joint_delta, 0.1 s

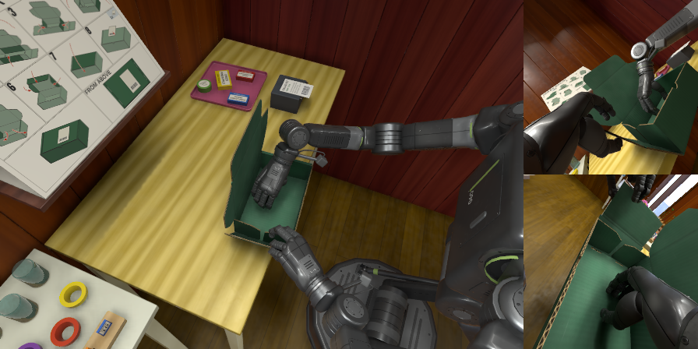R joints 49 9 -43 73 63 -76 -49, 512 18 18, 5 1 -100, 7 100 2, 30, tips 15 24 124, 21 69 125, 4 69 126, -12 69 121, -28 72 109. L joints 75 76 -113 135 130 42 -71, 416 190 135, 68 -24 -69, -56 43 -71, 41, tips 14 -18 125, 23 -74 125, 6 -74 125, -10 -41 67, -21 -39 60. Torso joints 288. Base. Camera 338 496 852, 24 -53 -81, -89 -46 4

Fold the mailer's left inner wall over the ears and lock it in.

R490501502491504510487499t501500501i500500500m500500500l500499500 L515427512516580557426497t500496500i500500500m500499500r500500500l500500500 B500500500
